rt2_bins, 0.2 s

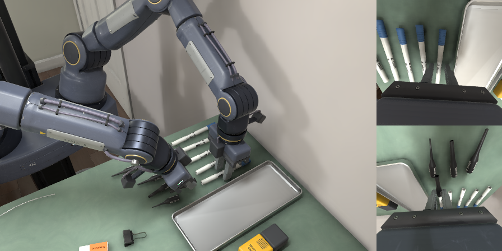R 549 192 40, 9 47 -88, -98 18 0, 14. L 568 292 19, -1 -9 -100, 98 -18 0, 28. Camera 947 -128 728, -56 45 -70, 64 77 -1

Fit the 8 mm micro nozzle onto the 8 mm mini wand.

0 115 123 147 139 127 130 255 119 129 149 128 128 130 190
